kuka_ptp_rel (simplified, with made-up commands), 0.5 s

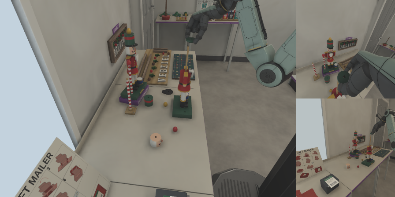R joints 42 10 136 15 -104 26, 492 -246 427, 34 27 -90, 63 -78 0, 27, tips 21 23 149, 20 85 150, 8 54 75, -13 52 67. Torso joints 841. Base. Camera 500 655 739, 19 -77 -61, -98 -21 -3

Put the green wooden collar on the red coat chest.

PTP_REL {A1 -1.62, A2 -1.89, A3 -0.83, A4 -0.08, A5 3.27, A6 -0.01}
GRIP(11.8)
